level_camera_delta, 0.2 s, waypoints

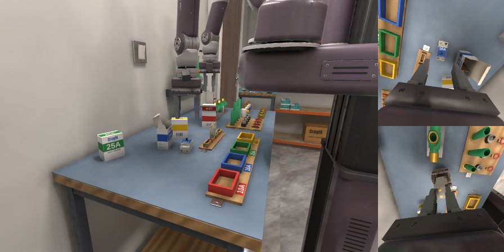R 96 87 932, 1 100 -4, 99 -1 -13, 24. L -6 147 646, 0 100 -1, -98 0 21, 56. Base. Camera 1121, 0 28 96, 100 0 0

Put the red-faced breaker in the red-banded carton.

R500518500500500500495 L500500500 B500500500
